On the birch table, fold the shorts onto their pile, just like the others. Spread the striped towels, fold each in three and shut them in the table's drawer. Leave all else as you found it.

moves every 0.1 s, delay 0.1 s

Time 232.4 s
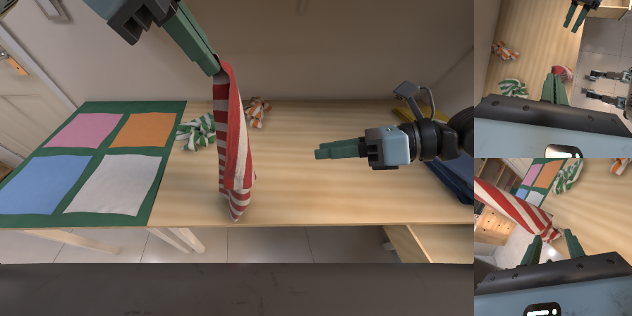C551 R548568311422554532557540572045e646542241 L494523310550584523501526403002e407525295 E500552

R496503500514489507500
R496503500513490507500
R496503499514490507500
R495503499514489507500
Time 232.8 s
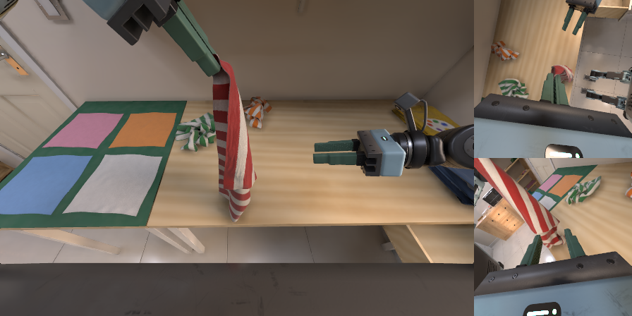C551 R546569310412539529541529586045e647544239 L494523310550584523501526403002e407525295 E500552

R495503499514490507500
R495502498514490507500
R495502498514490507500e497506509
R495502498514490507500e497509509
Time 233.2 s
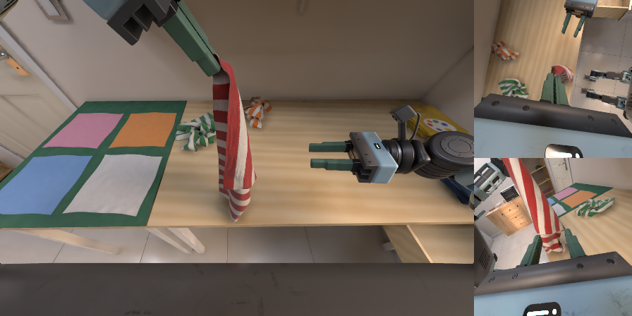C551 R543571309404522519522511597045e646548241 L494522310550584523501526403002e407525295 E500552

R496502499512492506500e497513507
R497503499508494504500e497512506
R498501499504496502500
hold
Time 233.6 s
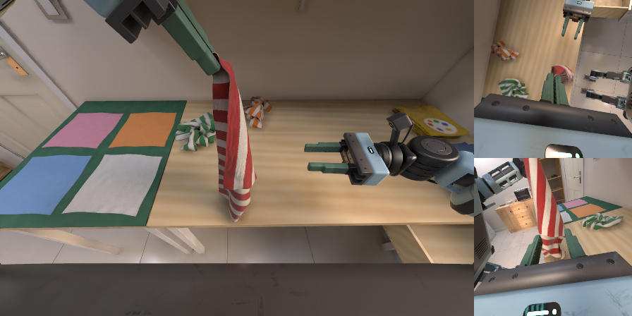C551 R542571309402514513513500599045e645552243 L494522310550584523501526403002e407525295 E500552

hold
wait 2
R499500501500501500500 L500498502499497500500
R498501503501502500500 L500497504499494499500
R498501504501503500500e499504500 L501496507499491499500
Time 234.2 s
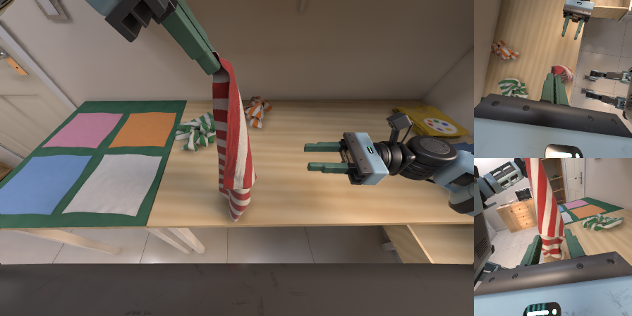C551 R542571309402513513513500599045e644552244 L494521311549584524504525403002e407524295 E500552

R498501505500505500497e499506498 L501495508499489499500
R498502505500505500500e500507497 L501494509499488499500
R497502505500505500500e499505500 L501495509499488499500
R497501506500505501500 L502495509499487498500
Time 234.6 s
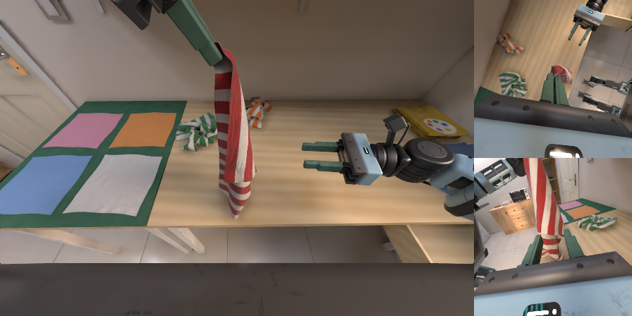C551 R541572311403514519519499598042e644555243 L494520314546584529519523405002e408522295 E500552

R497501506500504501500 L502495508499487498500
R498502505500504500500 L501496508499488499500
R498502505500505500500 L501497509499488499500
R497502506500505500500e499507500 L501497509499488499500
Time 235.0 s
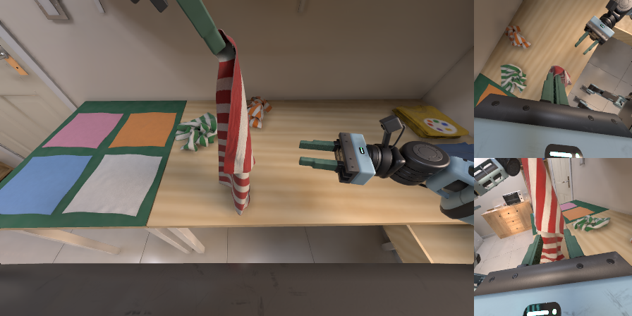C551 R540573314404513525525499597042e644556244 L495518317542583536537521409002e410518295 E500552

R497501506500504500500 L501498508499488499500
R497501505500504501500 L501499508500487498500
R498501505500505501497 L501498509500487498500
R498502506500505500500 L502498509500488498500
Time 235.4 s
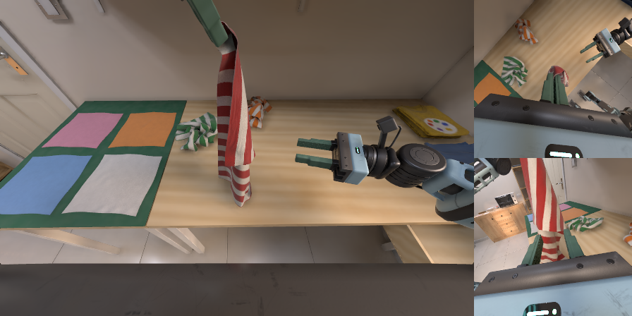C551 R538573316406512532532499595042e643558244 L495517321536583543554519418002e412516295 E500552

R498502506500504500500e498506501 L502498508500488498500e504492499
R497501506500504500500e498507501 L501499508499488498500e505492498
R497502505500505500500 L501498508499488498500
R498501505501505501500 L502499509500488498500
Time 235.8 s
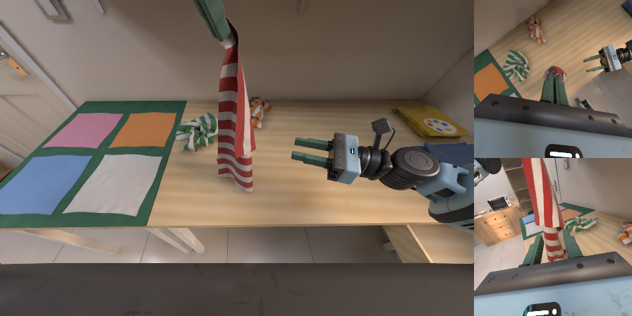C551 R537574319408512538538499592039e643560245 L496516325531582548569516429002e414513294 E500552

R498501506501504501500 L502498508500488498500
R498502506500504500500 L502499508500487499500
R498501505500505500500 L502499508500487499500e506489497
R497501505500505500500 L501500508500488498500e506489497
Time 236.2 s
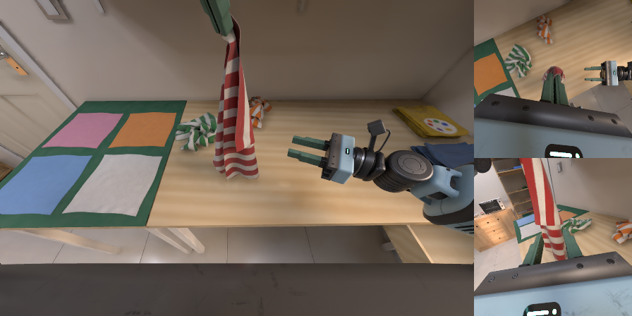C551 R536575321411511544545499589039e642561246 L496515329523582553581514444002e418510295 E500552

R497501505500504500497 L501500508500488498500e508493499
R497502506500504500500 L501500509500488498500e509495500
R498502506500504500500 L502500509500488498500e506491497
R498502505500504500500 L502499508501488498500
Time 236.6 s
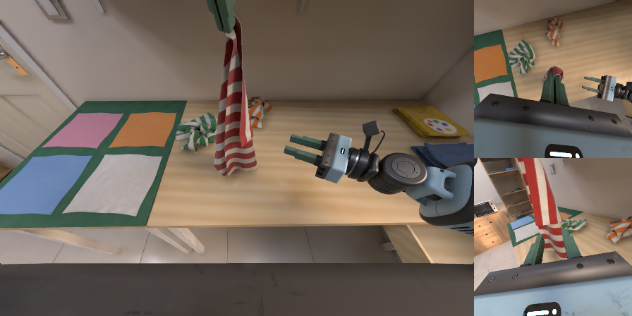C551 R535575324414511551551499586036e642560248 L497515333515581556591511460002e421507294 E500552

R498502505500505501500 L501499507501488498500
R498501505500505501500 L501500508501488498500
R498502505500504500500 L501500509501487499500
R498502506500504500500e498492509 L502500509501487499500e511489496
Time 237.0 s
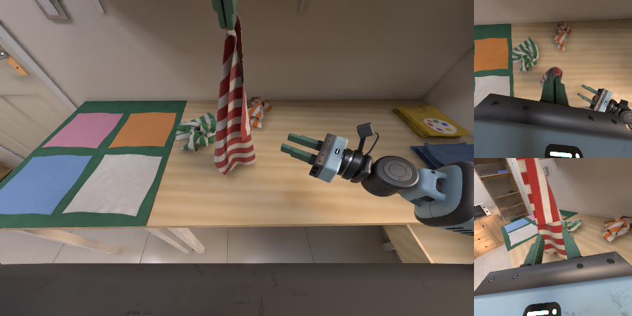C551 R534576326418510557557499582036e641558251 L498515337506580559598508480002e427503293 E500552

R498502506500505500500e498492509 L502500508501488498500e508486493
R497501505500505500500 L501499508501488498500e510490496
R497502505500504500497 L501500508501488498500e512495499
R498501506500504500500 L502500508501488498500
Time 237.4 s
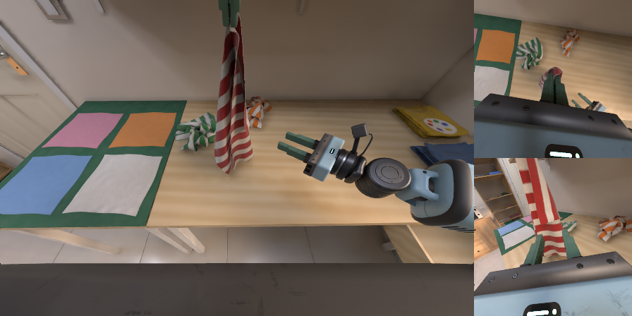C551 R533577328422510562562499578036e640556255 L498515340498580560600506497002e430499292 E500552

R499502505500505500500 L502500508501488499500
R498501505500505500500 L501500508501488499500
R498502505500504501500 L501500508502488498500
R498502505500504501500 L502500508502488498500
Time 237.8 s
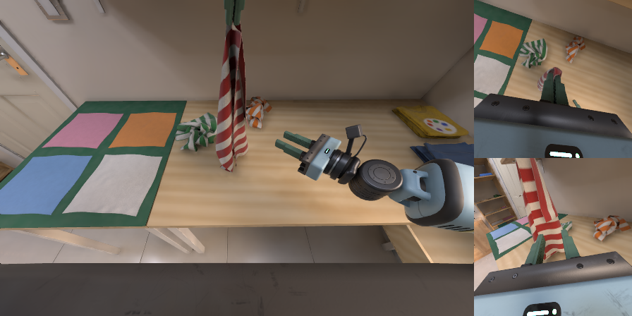C551 R532578331427509567568499574033e638556258 L499516344488579560599503515002e436499292 E500552

R498502505500504500500 L502500508501488499500
R498501504500504500500 L502500507501490499500
R499500503 L501500505501493499500
R499500501500501500500 L500500502500496499500
